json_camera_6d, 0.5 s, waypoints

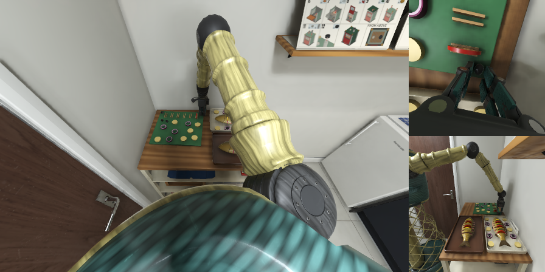R -14 -191 1138, -1 63 78, 16 -77 62, 25. Base. Head -40 51. Camera 790, 0 -64 -77
{"arm": {"position": [-0.014, -0.191, 1.138], "rotation": [-0.987, -0.132, 0.095, 0.163, -0.767, 0.621], "gripper": 0.025}, "base": [0.000, 0.000, 0.000], "head": [-0.703, 0.881]}

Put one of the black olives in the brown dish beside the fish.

{"arm": {"position": [-0.015, -0.191, 1.138], "rotation": [-0.987, -0.133, 0.095, 0.163, -0.768, 0.620], "gripper": 0.013}, "base": [0.000, 0.000, 0.000], "head": [-0.702, 0.881]}
